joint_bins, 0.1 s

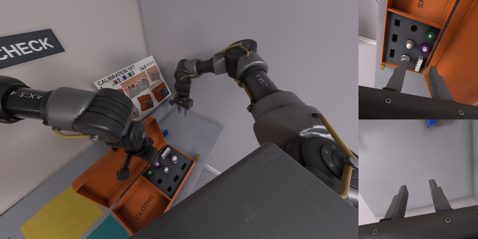R joints 99 35 -119 83 -67 10 25, 583 -334 162, 0 0 -100, 92 40 0, 40. L joints 107 -4 -99 123 -69 0 -21, 351 -40 258, 8 -14 -99, 86 52 0, 40. Torso joints 863. Base. Head -30 48. Camera 118 -40 708, 58 -33 -74, -50 -87 0

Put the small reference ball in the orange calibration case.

128 128 128 128 128 128 128 92 134 137 130 131 127 135 133 92 128 128 128 128 128 128
